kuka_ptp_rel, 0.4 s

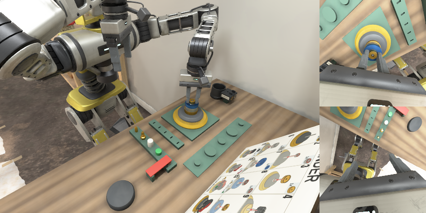R joints 118 24 -69 121 -51 102 -103, 230 -52 1071, 0 0 -100, 50 -87 0, 92. L joints 105 39 -103 113 99 -82 -166, 394 131 885, 0 0 -100, -85 -53 0, 24. Torso joints 319. Base. Camera 639 -371 1289, -50 60 -63, 78 63 -1

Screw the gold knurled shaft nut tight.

L: PTP_REL {A1 -0.05, A2 0.01, A3 0.05, A4 0.04, A5 -0.07, A6 -0.02, A7 -0.52}
L: GRIP(33.6)
